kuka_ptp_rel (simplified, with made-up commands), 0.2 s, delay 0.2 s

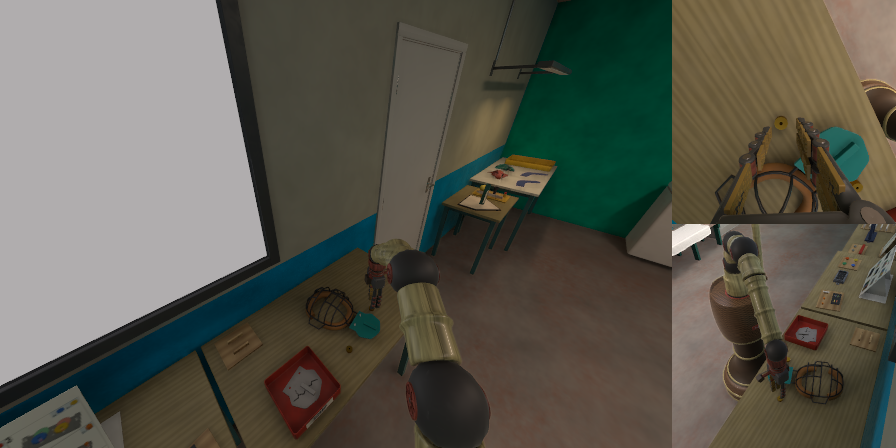R joints 14 41 23 64 0 53 -104, 728 -178 912, -2 0 -100, -100 0 2, 40. Torso joints 255. Base. Camera 69 167 1770, 83 -21 -52, -24 -97 0

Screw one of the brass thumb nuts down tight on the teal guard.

PTP_REL {A1 0.01, A2 0.18, A3 0.23, A4 0.05, A5 0.10, A6 -0.55, A7 -1.19}
